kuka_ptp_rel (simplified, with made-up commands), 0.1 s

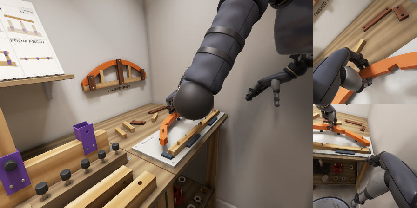R joints -20 7 -35 136 10 -75 11, 268 37 130, -16 34 -93, 86 51 4, 96, tips 15 -12 123, 21 106 124, 4 106 125, -13 107 122, -28 104 102. L joints -23 30 4 125 -2 -83 63, 352 397 62, -3 -2 -100, -64 -77 3, 21, tips 14 -28 124, 25 -63 125, 5 -65 125, -11 -43 56, -22 -42 51. Torso joints 758. Camera -374 466 327, 96 4 -28, 2 -100 -7

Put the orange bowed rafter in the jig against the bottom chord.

L: PTP_REL {A1 -0.31, A2 -0.55, A3 -0.40, A4 -0.86, A5 -0.77, A6 1.26, A7 0.41}
L: GRIP(6.8)
